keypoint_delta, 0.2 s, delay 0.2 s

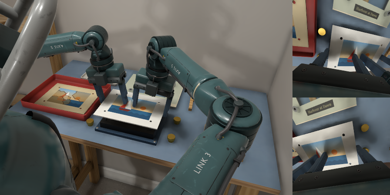R 21 467 620, -13 99 5, 94 13 -30, 91. L -98 464 656, 20 98 -6, 93 -21 -30, 73. Base. Camera 546, 1 57 82, 100 -2 0

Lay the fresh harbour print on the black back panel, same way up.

R495500500503499504493501505 L501501502499498498509499498 B500500500
